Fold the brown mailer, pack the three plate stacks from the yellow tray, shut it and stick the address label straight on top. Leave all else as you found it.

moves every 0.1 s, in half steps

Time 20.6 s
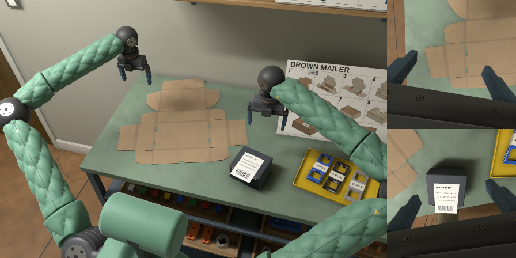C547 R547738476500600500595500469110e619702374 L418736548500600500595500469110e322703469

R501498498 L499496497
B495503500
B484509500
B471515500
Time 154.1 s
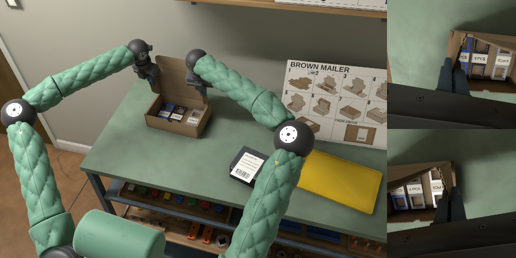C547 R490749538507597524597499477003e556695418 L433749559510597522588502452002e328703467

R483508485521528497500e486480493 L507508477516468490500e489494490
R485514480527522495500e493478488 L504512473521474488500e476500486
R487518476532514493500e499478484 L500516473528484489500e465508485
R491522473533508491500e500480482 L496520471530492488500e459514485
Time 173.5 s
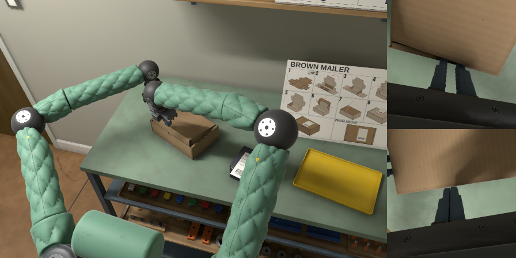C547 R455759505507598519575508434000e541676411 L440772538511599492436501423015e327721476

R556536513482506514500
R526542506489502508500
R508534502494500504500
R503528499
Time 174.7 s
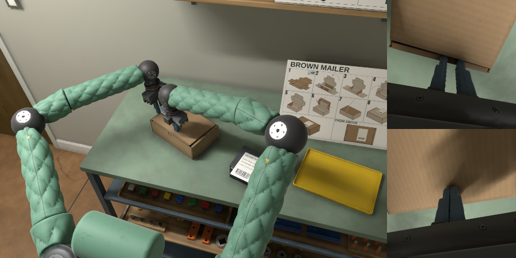C547 R460770506502599512574507433000e549686415 L440772538511599492436501423016e327721476

R540456472499500506500e538494472 L488480501498502499500
R567446448499500511500e574498451 L479474497497504496497
R586460430500500513500e603512438 L470478492496506494500
R590484428502500514500e608528436 L466492493495508493491
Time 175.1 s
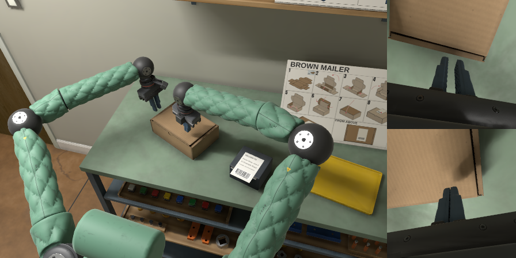C547 R474762496494599512573512433000e563684404 L435769538513599489433501425004e324721474

R590504432503500517500e609538435 L475516497496506494500
R581518441504500515500e599544441 L490536497497504496495
R552550465502500510500e564546477 L503544495
R516582490500500504500e522544519 L505540494
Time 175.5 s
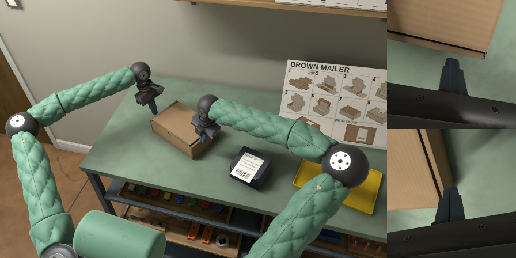C547 R488766487486598515571520433000e583690390 L433775538515598487431501427000e319725474

R495588502e500538538 L502538496
R494568504e496532536 L502534496
R494534504e493520528 L506516492
R494510504 L511502487
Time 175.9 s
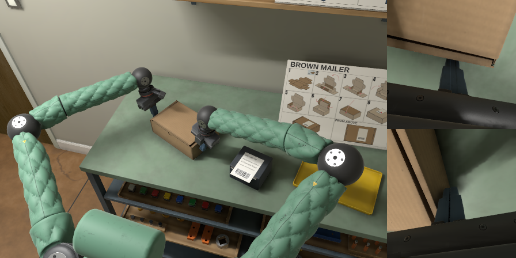C547 R486781488485598514571520433000e583695395 L434782537515598487431501427000e319728475

R491496505 L511494485
R491496505 L511494487
hold
L507498495
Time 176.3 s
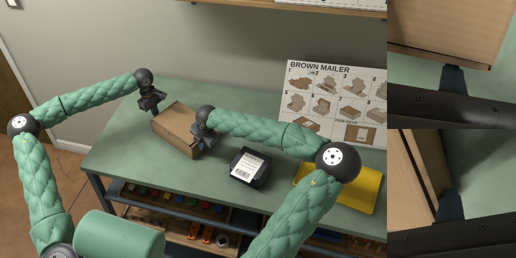C547 R485781489486598514571520433000e582695396 L435781536515598487432501427000e320728475

hold
hold
R502484505497500507500 L512482499494500504500
R507468512489500513500 L516466503489500510500
R516458519486500515500 L523456509485500513500e572476526
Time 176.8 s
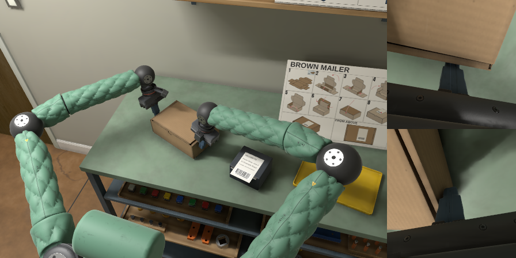C547 R486778490482598510571520432000e583697396 L436779537511598484432496427000e324726476

R516456521485500517500 L525456512482500514500
R517454524487500518500 L528454516482500514500
R519456525487500518500e506532520 L528460516482500514500
R519462525488500516500 L528462516483500512500
